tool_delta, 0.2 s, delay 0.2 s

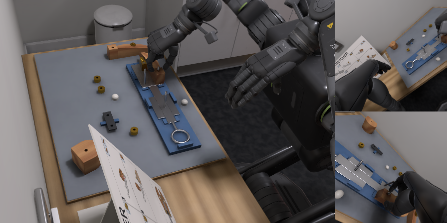R 34 641 834, -5 99 12, -93 -1 -37, 14, tips 14 27 124, 15 69 125, 6 45 62, -10 43 56, -22 42 51. L 238 509 597, 0 100 0, 95 0 30, 96, tips 15 12 123, 21 -106 124, 4 -106 125, -13 -107 122, -28 -104 102. Camera 718, 6 70 71, 100 -9 0

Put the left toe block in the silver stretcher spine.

R498500489500500500501t501497500i500499500m500499509r500498505l500498504 L500500500
